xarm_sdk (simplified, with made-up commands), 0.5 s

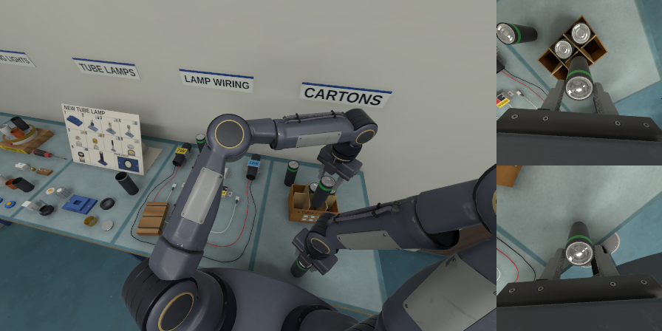R 257 -111 143, 0 0 -100, -59 -81 0, 49. L 484 -142 270, 0 0 -100, -60 -80 0, 48. Base. Camera 48 18 800, 62 16 -76, 25 -97 0
right.set_servo_cartesian([256.6, -111.1, 143.3, -179.8, 0.0, -36.0])
right.set_gripper_position(378)
left.set_servo_cartesian([483.6, -141.5, 270.2, 179.9, 0.0, -36.7])
left.set_gripper_position(368)
base.move(0.0, 0.0, 0.0)

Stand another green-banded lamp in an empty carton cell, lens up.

right.set_servo_cartesian([256.4, -111.0, 143.1, -179.8, -0.1, -36.0])
right.set_gripper_position(332)
left.set_servo_cartesian([485.2, -139.9, 197.4, 179.9, -0.2, -36.6])
left.set_gripper_position(322)
base.move(0.1, 0.1, 0.0)
